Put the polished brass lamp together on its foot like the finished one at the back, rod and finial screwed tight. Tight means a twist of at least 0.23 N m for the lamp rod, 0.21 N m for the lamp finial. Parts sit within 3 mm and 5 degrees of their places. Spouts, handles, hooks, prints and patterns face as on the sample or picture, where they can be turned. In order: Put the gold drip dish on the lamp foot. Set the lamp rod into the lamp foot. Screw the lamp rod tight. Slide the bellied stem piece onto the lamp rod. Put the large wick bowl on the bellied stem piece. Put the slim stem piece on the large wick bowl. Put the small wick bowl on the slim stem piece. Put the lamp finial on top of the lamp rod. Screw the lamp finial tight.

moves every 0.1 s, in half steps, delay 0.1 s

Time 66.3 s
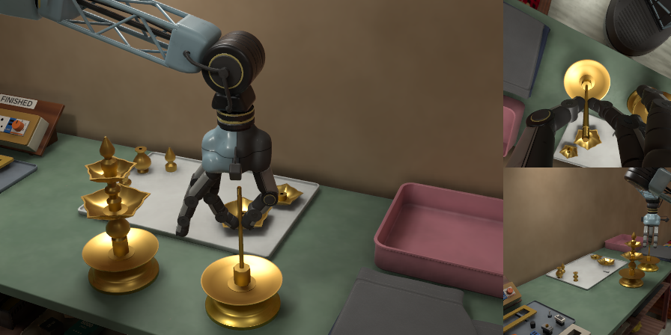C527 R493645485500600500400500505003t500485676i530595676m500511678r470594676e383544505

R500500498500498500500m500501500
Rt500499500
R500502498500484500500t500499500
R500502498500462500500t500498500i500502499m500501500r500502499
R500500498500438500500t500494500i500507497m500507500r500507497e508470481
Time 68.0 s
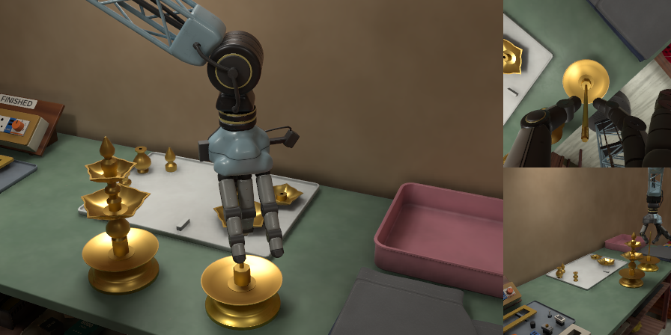C527 R493645484500600499533499406020t500478676i530622659m500521678r470624657e395515482

R500498500500398500500
R500498502500396500500
R502498502500396500500i500504496e530468455
R502500500500396500500
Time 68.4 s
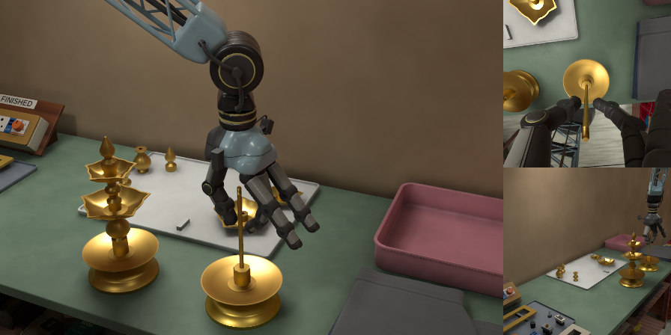C527 R493645485500600499588500453020t500478676i530622659m500520678r470625657e401507472

R500500500500398500500
R498500500502398500500e528478456
R500498500502396500500
R498498502500396500500
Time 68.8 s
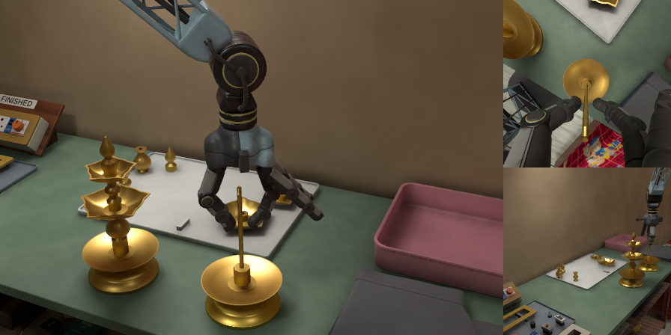C527 R494645485500600500594500533020t500478676i530622659m500520678r470625657e409501461

R500498500500396500500
R500500500500398500500
R500500500500400500500e523490468
R498500500500402502500
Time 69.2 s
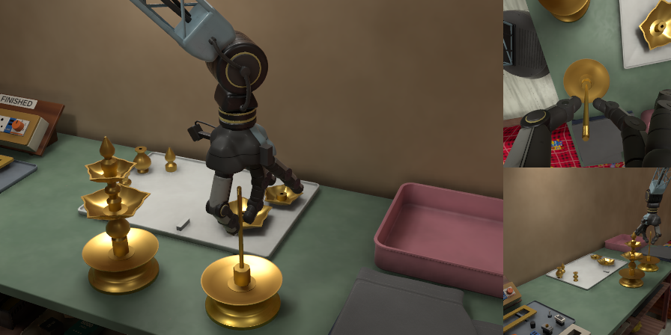C527 R494645485500600500555500584020t500478676i530622659m500520678r470625657e414498454

R498500500500402502500
R500500500500402500500
R498498500502402500500e517492473
R498498500502400500500
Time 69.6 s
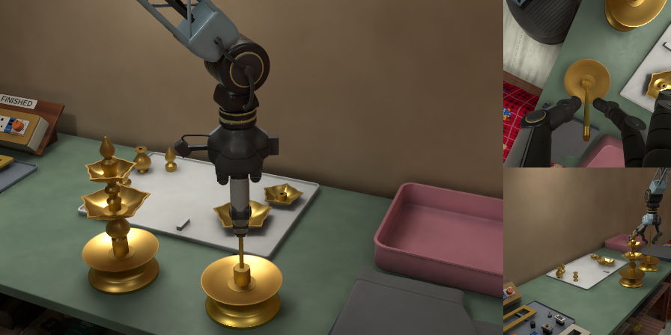C527 R493645485500600499479501598020t500478676i530622659m500520678r470625657e419496447

R498500498500400500500
R500500498500410500500
R500500500500446500500
R500500500500480500500
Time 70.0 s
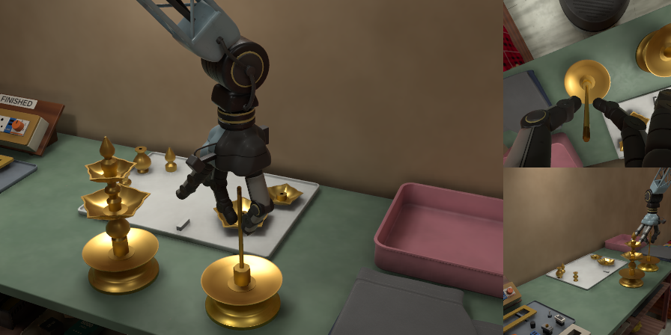C527 R493645485500600499427500568020t500478676i530622659m500520678r470625657e422495443

hold
hold
R500498500500504500500t500502500i500502498m500498500
R500498500500506500500t500505500m500495500
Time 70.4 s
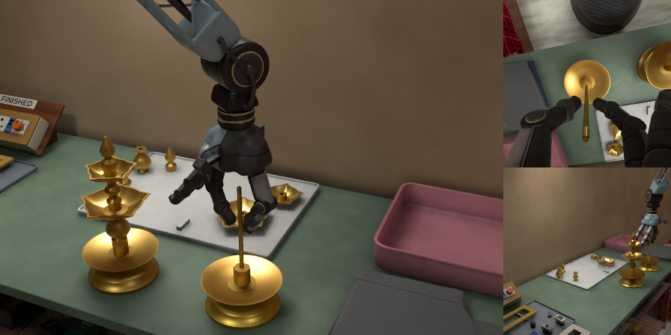C527 R493645485500600499421500561020t500478676i530622659m500520678r470625657e423495442

R500498502500506500500m500495500
R500498500500506500500t500505500i500503497m500495500
R500500500500506500500t500505500m500495500
R500500500500510500500t500505500m500495500
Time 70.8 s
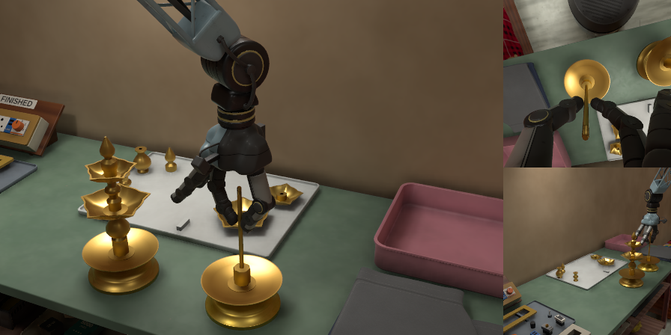C527 R493645485500600499424500565009t500483676i530621661m500515678r470625657e422495442

R500500502500526500500t500499500m500495500
R500498502500544500500t500501500m500499500
R500500502500568500500t500508497i500503498m500489495r500497502
R500500500500586500500t500516493i500499501m500480490r500493506e479506526
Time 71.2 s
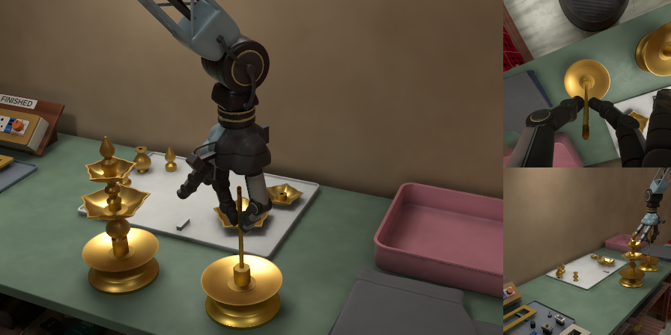C527 R493644485500600499436500577006t500483676i530620661m500512679r470625657e421495443

R500500500500598500500t500521490i500495504m500473485r500493506
R500500500500600500500i500492506r500492506
R500500500500602500500i500492506r500492506e477508532
R500498500500602500500i500492506r500492506
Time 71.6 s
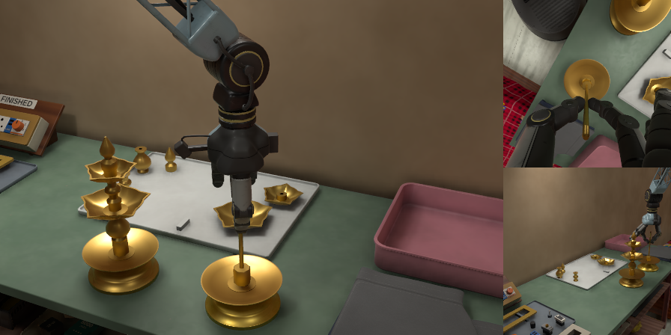C527 R493645485500600500497500600002t500485676i530617664m500510677r470617663e417496448

R500498502500602500500i500492505r500492505
R500500500500600500500i500493505r500492505e474512538
R500500500500600500500r500492505
R500500502498602500500i500496502r500492505
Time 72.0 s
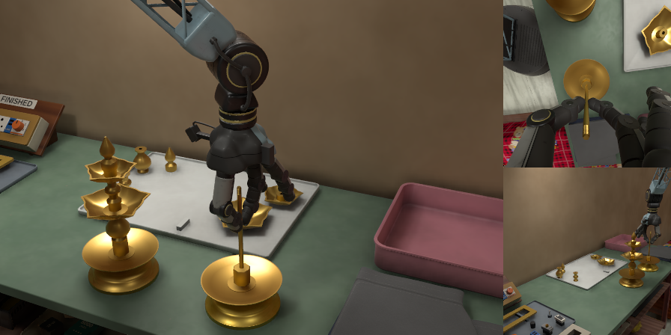C527 R493645485500600500564500577002t500485675i530607670m500510677r470607670e413499455

R500500500498602500500i500501499
R500500500500602500500i500502499e470522543
R500500500500604500500i500498501
R500500500500604500500i500497502
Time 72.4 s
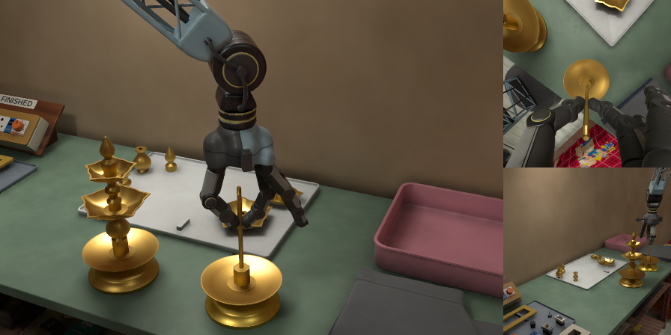C527 R493645485500600500599500515002t500485675i530607671m500510677r470599675e407502463

R502500500500604500500i500499501e469530547
R500500500500602500500i500499500
R500500500500602500500i500501499
R500500500500602500500e469540553
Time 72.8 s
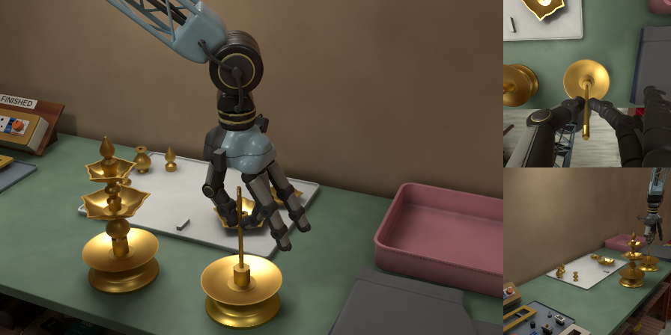C527 R493645485500600500578500437002t500486675i530603673m500510677r470599675e399509475

R502500500500602500500i500497501m500473486
R502500500498600500500
R500500498500600502500e475548550
R500500498500600500500i500495502
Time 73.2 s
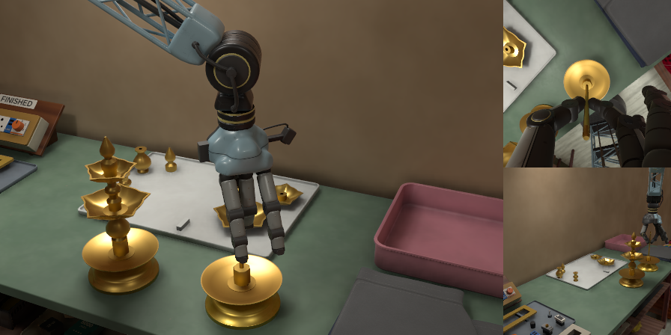C527 R493645485500600500517500401002t500486675i530601674m500510677r470599675e392518486

R500500498500598500500
R500500498500596500500i500495502e480550546
R500502498500598502500
R500502498500598500500
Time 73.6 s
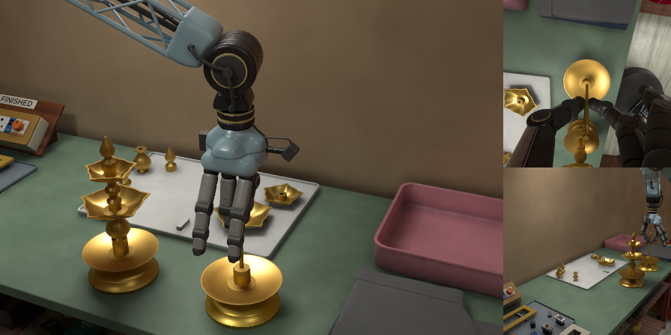C527 R493645485500600500449500414002t500486675i530596676m500510677r470599675e388529495

R500500498500594500500e484552537
R500500498500592500500
R500502498498594502500
R500502498500594500500e489554533
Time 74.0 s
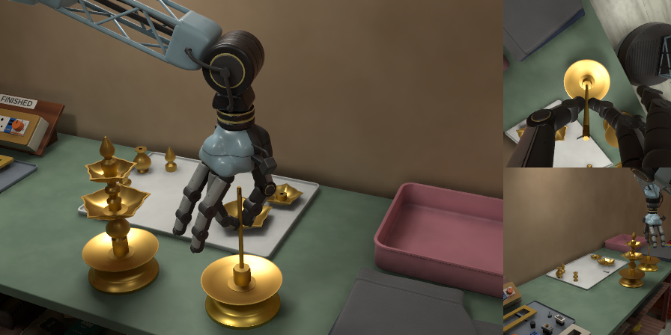C527 R493645485500600500407500464002t500486675i530595676m500510677r470599675e384539502

R500502498500574500500
R500500498500538500500
hold
hold
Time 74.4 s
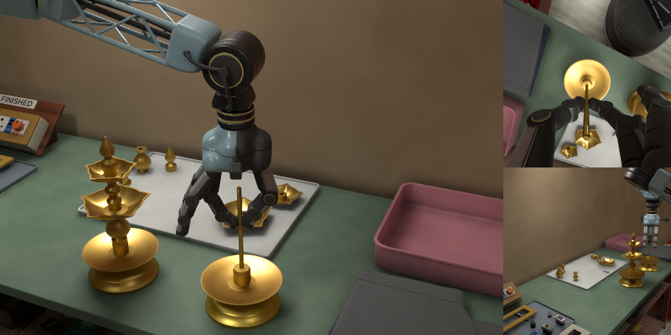C527 R493645485500600500400500506002t500486675i530595676m500511677r470599675e383544505

Rt500514494m500479490
R500500498500498500500t500505498m500493497
Rt500499500m500500501
R498502498500494500500m500501500
R498502498500476500500t500499500
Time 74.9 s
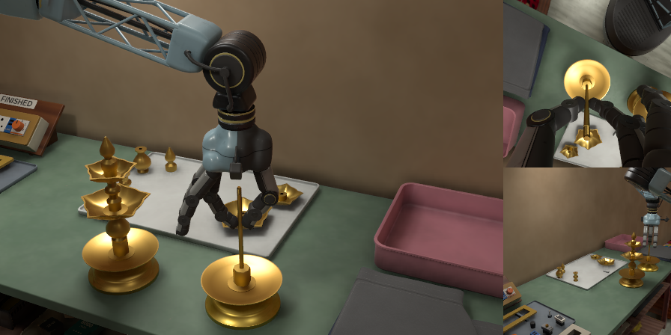C527 R493645485500600500400500505004t500485676i530595676m500512678r470599675e383544505

R500502498500456500500m500500499
R500500498500432500500t500498500m500503500e508466479
R500500498500416500500t500493500i500510495m500508500r500508495
R500498500500408500500t500492500i500519489m500508500r500514491
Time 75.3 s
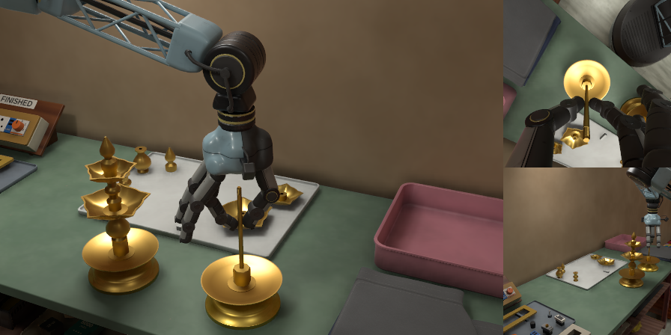C527 R493645485500600500403500477007t500483676i530595676m500513678r470599675e384540503

R502498498500408500500t500495500i500520488m500505500r500519487e513452467
R502498498500406500500t500499500i500518488r500516489
R500500500500406500500i500512491r500512491
R500498500500404500500i500508494e518450460
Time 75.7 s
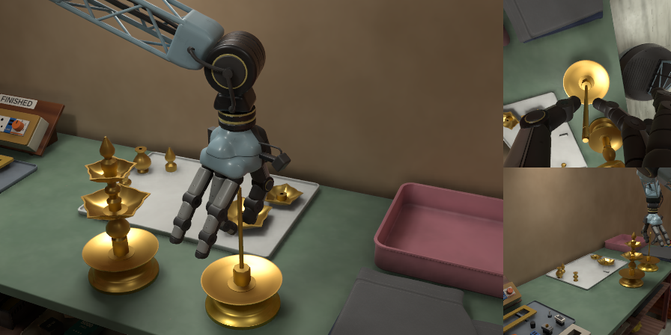C527 R493645485499600499445499417020t500477676i530619662m500520678r470620661e389527493

R500498500500404500500t500501500r500503497
R502498500500402500500i500502498e522454458
R502498500502402500500r500502498
R500500498502402500500r500504496
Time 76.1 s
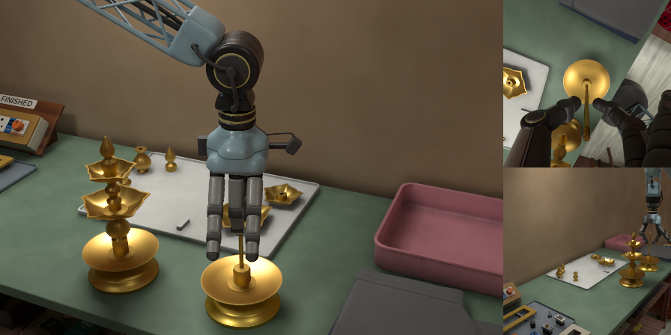C527 R493645485500600499502499400019t500477676i530624658m500520678r470622659e392520487

R500500500500400500500e527458452
R500498500500400500500
R500498502500400500500e526466454
R502500498502398500500
